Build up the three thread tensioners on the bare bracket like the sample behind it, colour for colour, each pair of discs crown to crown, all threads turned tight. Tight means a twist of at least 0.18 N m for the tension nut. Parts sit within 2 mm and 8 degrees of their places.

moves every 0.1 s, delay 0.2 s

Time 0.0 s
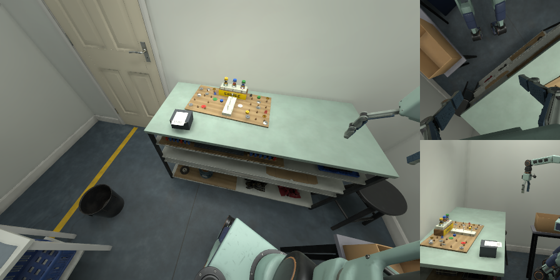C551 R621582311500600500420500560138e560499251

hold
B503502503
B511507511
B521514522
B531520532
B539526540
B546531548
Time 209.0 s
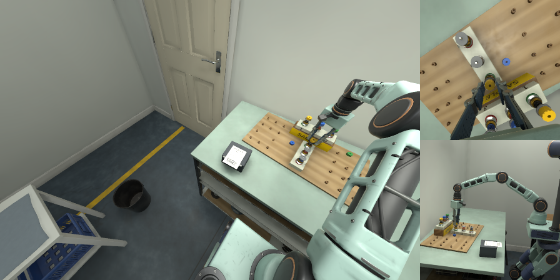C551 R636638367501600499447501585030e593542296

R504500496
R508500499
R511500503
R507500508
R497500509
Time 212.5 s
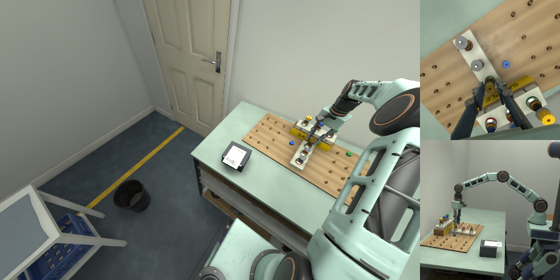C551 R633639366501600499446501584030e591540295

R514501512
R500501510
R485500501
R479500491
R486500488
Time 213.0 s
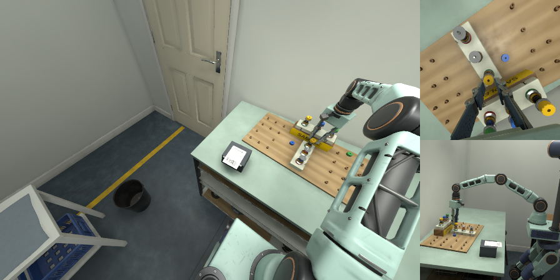C551 R638639369501600499446501584030e593546298

R500500490
R515500499
R520500509
R514500512
R500501510
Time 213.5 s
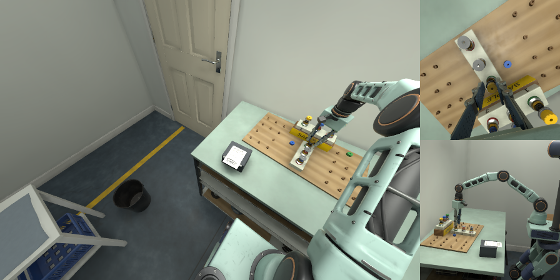C551 R635639366501600500446500584031e592541295

R485500501
R479500491
R486499488
R500499490e504492491
R514500499
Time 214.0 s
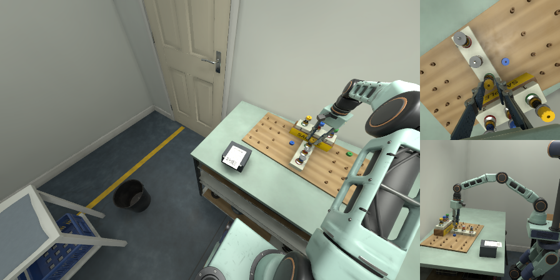C551 R634639367501600499446501584031e591541296

R520501509
R514501512
R500501510
R485500501
R480500491
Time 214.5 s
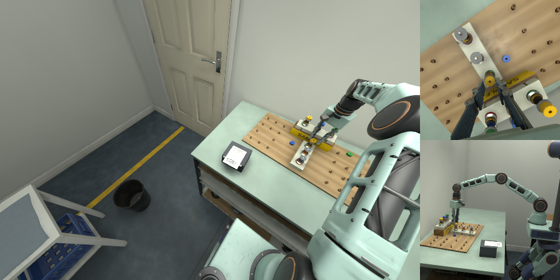C551 R638639368501600499446501584030e594545297

R486499488
R499499490
R514500499
R520501509
R514501512
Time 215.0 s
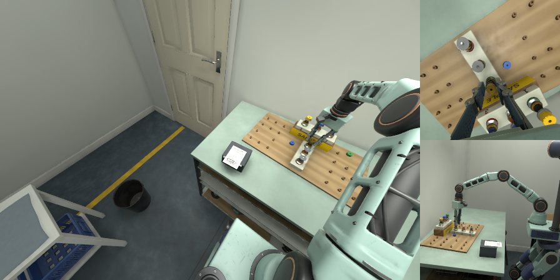C551 R634639365501600500446501584030e592539294

R501501510
R486501501
R480500491
R486499488
R499499490
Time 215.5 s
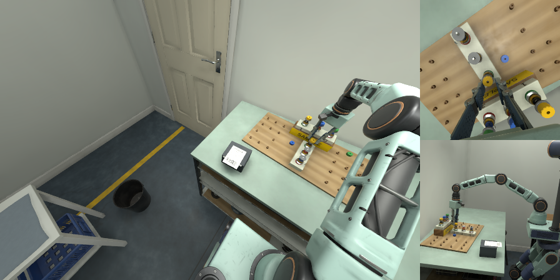C551 R636639368501600499446501584031e593544297

R514500499
R521501508
R518501506
hold
hold
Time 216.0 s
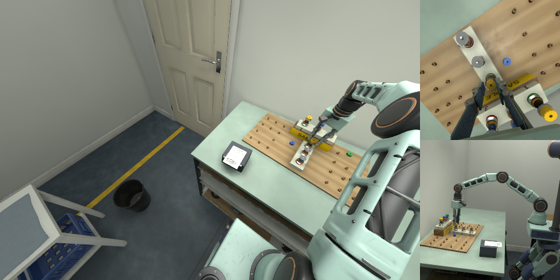C551 R637639367501600500446500584031e594543296

hold
R500500504
R495500507
R485500501
R479500491
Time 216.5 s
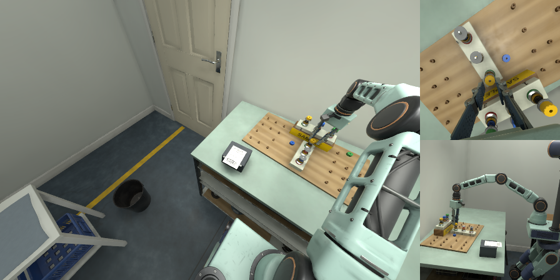C551 R639639368501600500446501584030e594546297

R486500488
R500500490
R515500499
R520500509
R514501512
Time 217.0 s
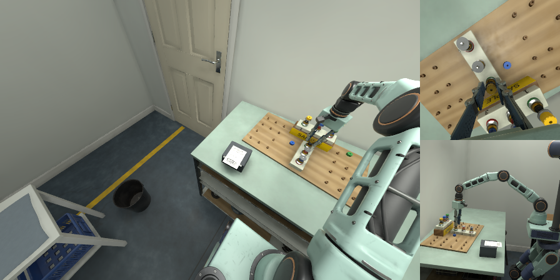C551 R634639365501600500446501584030e592539294

R500501510
R485500501
R480499491
R486499488
R498499489
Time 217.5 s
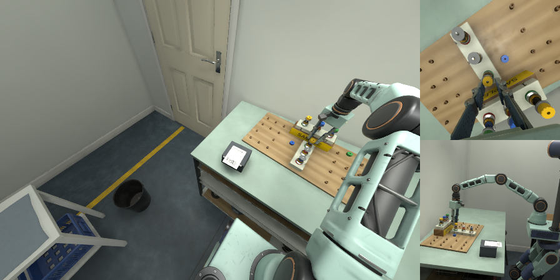C551 R636639368501600499446502584031e592544297

R509500495
R512501503
R509501505
R502500505
hold
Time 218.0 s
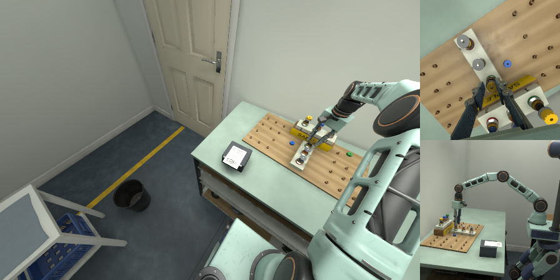C551 R635639366501600500446501584031e593541295

hold
hold
R500500500500500500482
hold
hold
